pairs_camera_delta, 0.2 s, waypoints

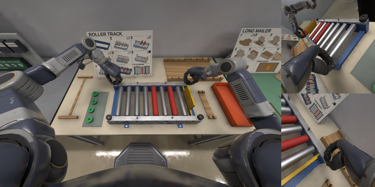R 300 -71 619, 0 57 82, -46 -73 50, 15, tips 5 31 122, 25 58 125, 6 65 125, -10 41 58, -21 39 53. L -161 -72 619, 0 55 83, -92 -32 21, 13, tips 29 -34 123, 22 -63 126, 4 -60 124, -10 -41 58, -21 -41 53. Base. Head 0 56. Camera 561, 0 -56 -83

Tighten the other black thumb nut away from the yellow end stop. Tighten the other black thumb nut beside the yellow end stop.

R: position x=+3 y=-2 z=+0 rotation rx=+0.5 ry=+9.3 rz=+13.0 grip=-15 thumb thumb_x=+21 thumb_y=+31 thumb_z=-13 index index_x=-4 index_y=-13 index_z=-6 middle middle_x=-1 middle_y=-17 middle_z=-7 ring ring_x=+0 ring_y=+1 ring_z=-2 little little_x=+0 little_y=+1 little_z=-1 | L: position x=-2 y=+1 z=-2 rotation rx=+0.0 ry=+8.5 rz=+13.6 grip=-13 thumb thumb_x=-19 thumb_y=-27 thumb_z=-12 index index_x=-2 index_y=+20 index_z=-8 middle middle_x=+1 middle_y=+11 middle_z=-5 ring ring_x=+0 ring_y=-1 ring_z=-2 little little_x=+0 little_y=-1 little_z=-1 | base forward=+0 left=+0 turn_left=+0.0 | head pan=+0.1 tilt=+0.0
